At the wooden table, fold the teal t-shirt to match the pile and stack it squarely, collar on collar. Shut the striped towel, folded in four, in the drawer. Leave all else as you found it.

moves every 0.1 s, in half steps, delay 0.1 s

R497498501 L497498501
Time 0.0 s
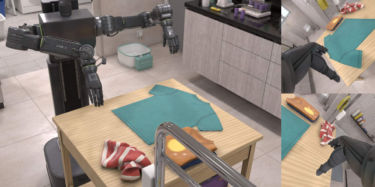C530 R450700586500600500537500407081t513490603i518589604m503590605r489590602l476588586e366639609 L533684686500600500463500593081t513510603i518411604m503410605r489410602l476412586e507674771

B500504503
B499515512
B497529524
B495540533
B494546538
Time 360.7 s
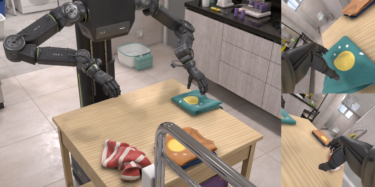C530 R466698593529595485575468442060t512503604i518576605m503576605r489577602l477577591e361651611 L564720640506600493437509577081t513507604i517414605m503414605r489413602l477415587e559677736

R511526535491492495500t500499500i500501500m500501500r500501500l500501500 L426468511481540488500t500491502i500505501m500503500r500504500l500502501
R513526536491492495500t500499500 L424474512481540490500t500497500i500503500m500504500
R513526536492492494500t500499500i500501500m500501500 L424478512480538492500t500498499i500501499m500504500r500503500l500501501
R512526533492492494500t500499500 L425484513480536492500t500501499e498486533
R512526533494492495500t500499500i500501500m500501500r500501500l500501500 L425486513479534493500t500500499i500497498m500502500r500502500l500501500
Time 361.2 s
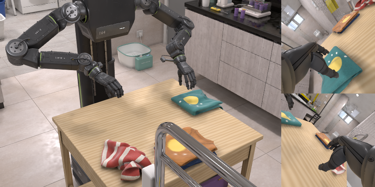C530 R468703599533593482576462447062t512502604i518577605m503577605r489577602l477578590e362656612 L552715641510598480458522588070t513502605i517421607m503418605r489418602l477418589e559674743

R510524532494492495500 L425488513480530494500i500496498
R510524532494492495500t500499500 L425492513480528494500t500499500m500502500r500501500l500501500
R509522530494494495500e508522506 L430492513482526495500t500495501i501494499
R508520527494494495500t500499500i500501500m500501500 L434494513481524497500t500499500i501493498r500501500l500500501
R508518524494494495500l500501499 L440496511483520498500i500498499
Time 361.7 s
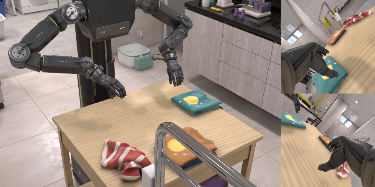C530 R471708606538590479577457454064t512501604i518578605m503578605r489578602l477578590e363662614 L536712643509593464480537591068t513499605i518418606m503421605r490420602l477420589e557674749

R507516522 L444498511485518499500t500501500i500502499r500501500
R506514519496496498500 L451498511487516500500i500504500
R505510516496496498500 L460498508489514499500i500503500
L472498506t500496500i500500501m500501500
R501504507 L485500503496504500500t499500500i500501500l500499500
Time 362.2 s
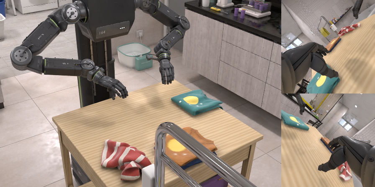C530 R472711609541589478578454457066t512500604i518578605m503578605r489578602l477577591e364665616 L526712644505589455491546588067t513500605i518420606m503421605r490421602l477420590e554676753

L492500503t500497500l500501500
Lt500491501i500505500m500503500
Lt500501500i500501500m500499500
Lm500499500
Ll499497499
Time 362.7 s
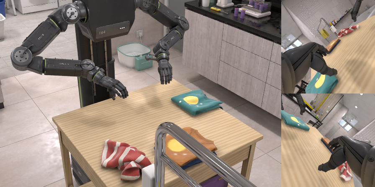C530 R472712610541588478578453458066t512500604i518578605m503578605r489578602l477577591e364666616 L525712644505588453491547588061t513496605i518423606m504422605r490421602l478423591e553677753

B493502500
B481506499
B468511499
B457515499
B449517499
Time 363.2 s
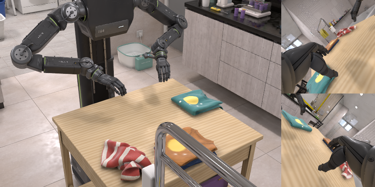C530 R469712619541588478578453458066t512500604i518578605m503578605r489578602l477577591e361666624 L522712654504589454492546588065t512499605i518422606m503421605r490421602l477420590e551676761

B445518499
B447518499
B453516498
B463512499
B475508499
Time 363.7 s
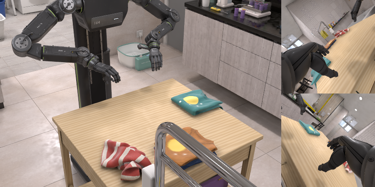C530 R461711649541588477577453457066t512500604i518578605m503578605r489578602l477577591e353666653 L514711683504588453492547588065t512499605i518422606m503421605r490421602l477420590e543677789

B489504499
B498503498
B501505496
B501509492
B500514488
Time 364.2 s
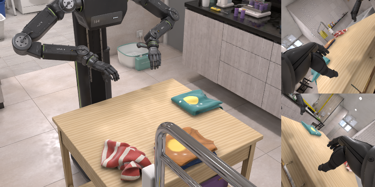C530 R460712652541588477577453456066t512500604i518578605m503578605r489578602l477577591e352666661 L513712686504589454493547588065t512499605i518422606m503421605r490421602l477420590e543677795

B500519485
B500522482
B500526478
B500530474
B501534471
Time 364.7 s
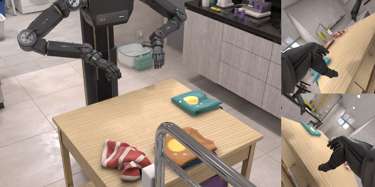C530 R463712658539588474574453451066t512500604i518578605m503578605r489578602l477577591e355666672 L518712687501588453499547588065t512499605i518422606m503421605r490421602l477420590e554677794

B501538469
B501541466
B501544462
B501548459
B501551457
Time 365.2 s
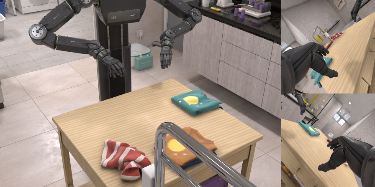C530 R470712666535588469567453442066t512500604i518578605m503578605r489578602l477577591e364666693 L528712688494588454511547588065t512499605i518422606m503421605r490421602l477420590e577677789

B501554455
B502557453
B502559450
B502561448
B502564446
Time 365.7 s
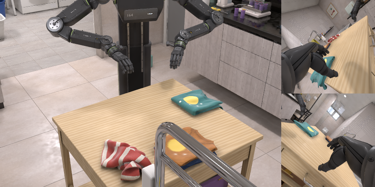C530 R481712676529588463555453431066t512500604i518578605m503578605r489578602l477577591e381666721 L542712687486588455527547584065t512499605i518422606m503421605r490421602l477420590e608677778

B502566445
B503567444
B503568442
B503570441
B503571440
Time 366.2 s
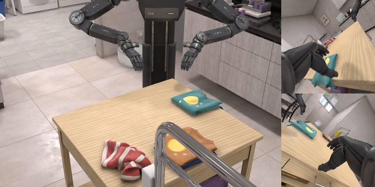C530 R496712685520588458539453421066t512500604i518578605m503578605r489578602l477577591e408666750 L558712682477588459544547577065t512499605i518422606m503421605r490421602l477420590e641677757

B503572440
B503572440
B503572439
B503572439
B503572439
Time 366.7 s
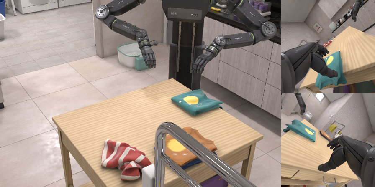C530 R514712690510588454519453414066t512500604i518578605m503578605r489578602l477577591e443666774 L574712673468588466561547564065t512499605i518422606m503421605r490421602l477420590e672677727

B503571440
B503570441
B503569442
B503569442
B503567443
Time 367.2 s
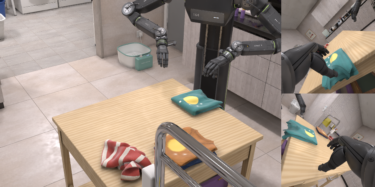C530 R532712692499588453499453412066t512500604i518578605m503578605r489578602l477577591e482666789 L587712661461588474574547549065t512499605i518422606m503421605r490421602l477420590e694677691

B503565445
B502563447
B502561449
B502558451
B502556453
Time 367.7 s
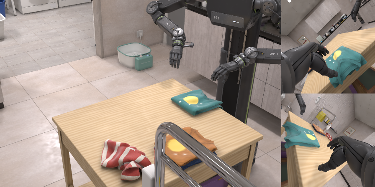C530 R548712689490588454481453414066t512500604i518578605m503578605r489578602l477577591e520666795 L596712648456588483582547533065t512499605i518422606m503421605r490421602l477420590e707677655

B501553455
B501550457
B501547460
B501544463
B501541466
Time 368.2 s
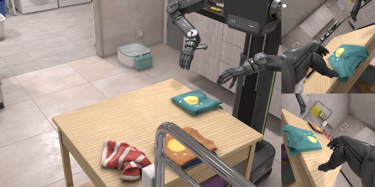C530 R561712685482588457467453418066t512500604i518578605m503578605r489578602l477577591e552666794 L601712637454588490586547519065t512499605i518422606m503421605r490421602l477420590e712677624

B501537469
B500533472
B500529476
B500525479
B500521482
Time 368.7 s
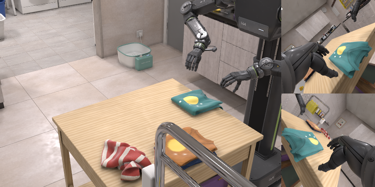C530 R568712681478588459458453422066t512500604i518578605m503578605r489578602l477577591e572666790 L603712628453588495588547509065t512499605i518422606m503421605r490421602l477420590e712677603

B500517485
B500513489
B500509493
B500505496
hold
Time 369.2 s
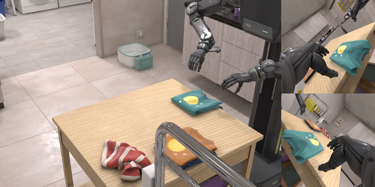C530 R571712679476588460455453424066t512500604i518578605m503578605r489578602l477577591e581666787 L604712625453588497588547505065t512499605i518422606m503421605r490421602l477420590e711677593

hold
hold
hold
hold
R507504504496498503500r500501500l499504499 L509504505500500504500t500501500
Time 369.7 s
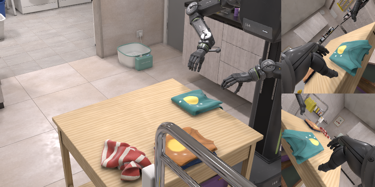C530 R571712679476588460455453424066t512500604i518578605m503578605r489578602l477577591e582666787 L604712625453588497588547505065t512499605i518422606m503421605r490421602l477420590e711677593

R514510507494498503500t500499500i499501500m500501500r500502500 L516510508501500507500i500499500m500499500l500499500
R521516511490496506500 L522518514499500511500
R526520511487496507500t500499500i500501500m500501500l500502499 L527522517499502515500t500501500i500498500m500499500r500499500
R529524513486494509500 L531528519500502518500
R530530511484494510500t500499500i500501500m500501500r500501500 L533532519499502520500t500501500m500499500r500498500l500498499
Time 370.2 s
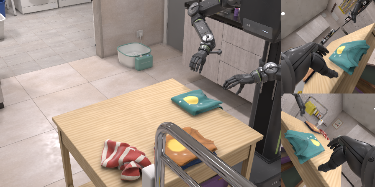C530 R574714680474585454458448426067t512499604i518579605m503579605r489580603l477581589e585667789 L607714627448585497585553504068t512501605i518420606m503420605r490420602l477420590e716678596

R530534511481492510500 L532536521500502522500r500499500
R531538510478492511500t500498500i500501500m500502500r500501500l500501500 L530538520498502526500t500501500i500499500m500499500r500499500
R529542509477492513500i500501500 L526538518499504529500m500499500
R527544505476492512500i500501500r500501500 L524542515497504528500t500502500m500499500r500499500l499497499
R522546500476492512500i500501500 L525552509499502524500m500499500e510566786
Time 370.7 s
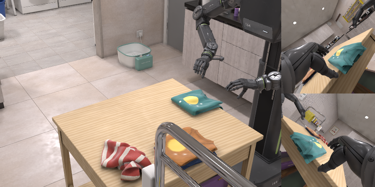C530 R579721682470576442466435432071t512497604i518581605m503581605r489581603l477582589e593672791 L611720631433574499574567502071t512502605i518419606m503419605r489419602l477420590e728686616

R518546496474492511500t500499500i500501500m500501500r501502500l500501500 L522558505498502521500i500499500m500499500r500499500e471552762
R512546490473492513500 L515556506499502524500m500499500r500499500e446536693
R506546485473494513500i500501500m500501500l500501499 L502548505499502527500t500501500m500499500r500499500e438526614
R502544479476494512500 L489540503500502530500m500499500r500499500e442526555
R500544475477494510500t500499500i500501500m500501500 L479536500501502528500i500499500m500499500r500499500l500499500e444526520
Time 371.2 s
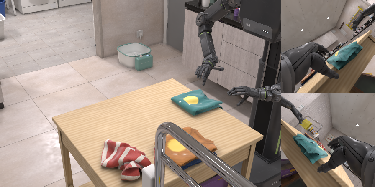C530 R581730680467561428475421444074t512496604i518582605m503582605r490583603l477582589e597680788 L613730632421562500562579500074t512504605i518418606m503418605r489417602l476417589e724696660

R494540472477494510500l500499501 L473532499502504526500e447528497
R490538472479494509500r500501500l500499501 L469530499501504523500m500499500r500499500e449526485
R487534473480496508500l501500500 L469526499500504521500e452524479
R486530475483496507500l500501499 L470524498500502518500e455522479
R487524477486498506500 L472520497501502516500e459518479
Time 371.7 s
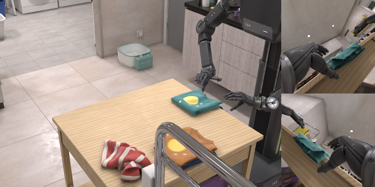C530 R579737674466547418482412457075t512495604i518583605m503583605r490584603l477582589e597689777 L607736633412547502547588499076t512505605i518417606m503417605r489416602l476418589e714701661

R490520481488498505500 L477516497500502513500e466514478
R493512487
L494504499
hold
R501500498 L500500500
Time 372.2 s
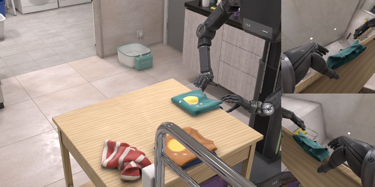C530 R578740671466541415485409462075t512495604i518583605m503583605r490584603l477581589e597693770 L603738632409541503541591499076t512505605i518417606m503417605r489416602l476418589e708704657

hold
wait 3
R500500496t501498500i500502500m500503500r500502500l499504498 L497500501t500502500i500498500m500498500r500498500l500497499
R497500492m500502500 L491500500t501503499i500497499m500497500r500497500l500496498e497502489
R495500484t500498500i500503500m500503500r500503500l499505498 L482500500m500497500e492504485
R492500477 L477500501e488506480
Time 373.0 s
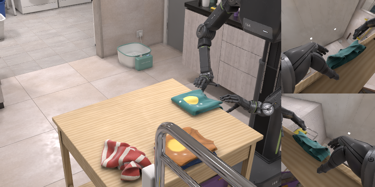C530 R577741671466541415485409462079t513493604i518585605m503585605r490585603l477582589e597693770 L602739632409541503541591498079t512506604i518415605m503415605r489414602l476416588e707704657

R490500472t500499500 L472498501t500501500e483506480
R489500469 L468498501e481506481
R488500467 L467500503e478508482
R488498467 L465498502e476508481
R487500468 L468500501e478506482
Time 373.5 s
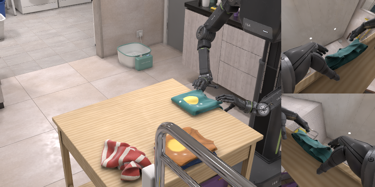C530 R575741665466541415485409462081t513492604i518587605m503586605r490587603l476586587e596694765 L596739632409541503541591499081t513508604i518414605m503413605r489413602l476414587e704705653

R490500472 L470498500e479506484
R492498476 L477500501
R494498481 L481498501
R498498487 L487498502
hold
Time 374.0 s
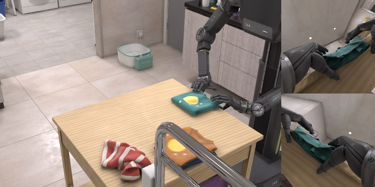C530 R573741660466541415485409462081t513492604i518587605m503586605r490587603l476586587e595696761 L590739632409541503541591498081t513508604i518414605m503413605r489413602l476414587e700706650

hold
hold
hold
R497498496 L496498498
R495498493t500501500m501499500r500499499 L492498498
R494498490i500499500m501500500 L489498499
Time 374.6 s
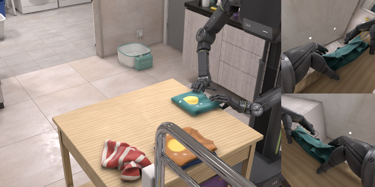C530 R572741659466541415485409462081t513492604i518587605m503586605r490587603l476586587e595696760 L589739632409541503541591498081t513508604i518414605m503413605r489413602l476414587e699707650

R496498491m500499500l501499500 L489498499t500499501i500501501m500501500r500501500l500501501
R497498494i500499500
R499496497t500502500i500498500m500497500r500498500 Lt500497501i500503501m500502500r500503500l500502501
R500492500t500507502i500497501m500498501r500493500l500496502 Lm500501500r500505500l500504502
R502486501t500503500i500498500m500497500r500497500l500497502 L503498499t500492502i500505501m500502500
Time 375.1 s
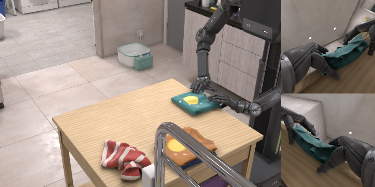C530 R571741657466541415485409462080t513493604i518585605m503586605r490586602l477585587e595696759 L587738632409541503541591498081t513507604i518414605m503414605r489414602l476415587e697707650

R503484504t500505501i500498500r500495500l500496503 L505496498t500499500i500503500m500504500r500502500l500501500
R503484506t500511501i500495501m500497500 L507496499t500499500i500499500m500501500r500502500l500501501
R505486507t500502499i500497499m500497500r500498500l499500500 L511494501t500492501i500502500m500502500r500502500l500501501
R509488509t500502500i500498500m500498500r500497500l500498501 L512494502t500499499i500502499m500504500r500504500l500503502
R508490511t500495499i500502499m500498500r500498500 L515492501t500500499i500502499m500505500l500502501
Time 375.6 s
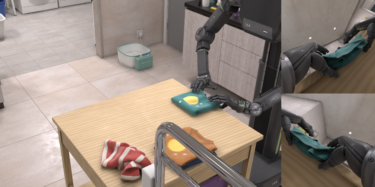C530 R572738658466541415485409462064t513504606i518579606m503581605r490579602l477580590e594695761 L588738632409541503541591498071t513501606i518418606m503417605r489420602l476419589e698707650

R508492511t500501499i500496500m500495500r500497500 L515492501t500502499i500501499m500505500r500504500l500504501
R508492511t500503500i500497500m500499500r500497500l500497501 L512492502t500498499i500504500m500505500
R507494508t500511500i500493500m500497500r500497500l500497501 L510492503i500505500m500505500r500504500l500504501
R506494505t500502500i500497500m500496500r500497500l500497501 L508494502t500497500i500505500m500504500
R504494505t500502500m500498500r500496500l500496501 L508494502t500495500i500504500m500505500r500504500l500504501
